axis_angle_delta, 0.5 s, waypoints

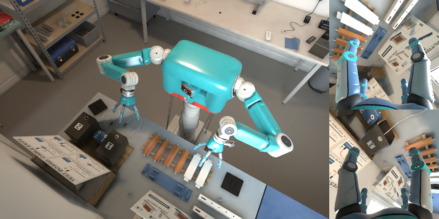R 447 -246 359, 49 9 -87, -19 98 0, 126, tips 0 -73 123, 72 0 123, 0 72 123, -72 0 123. L 445 241 352, 47 -9 -88, 20 98 0, 126, tips 0 73 123, 73 0 123, 0 -73 123, -73 0 123. Base. Camera 845 206 1337, -46 -25 -85, -49 87 2

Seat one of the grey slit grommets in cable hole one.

right position: -0.3 0.2 0.2; rotation: -0.41 -0.91 0.03 0.3; thumb: 0.0 0.0 0.0; index: 0.0 0.0 0.0; middle: 0.0 0.0 0.0; ring: 0.0 0.0 0.0
left position: -0.4 0.2 0.2; rotation: -0.16 -0.98 0.06 0.4; index: 0.0 0.0 0.0
base: 0.3 -0.1 1.1
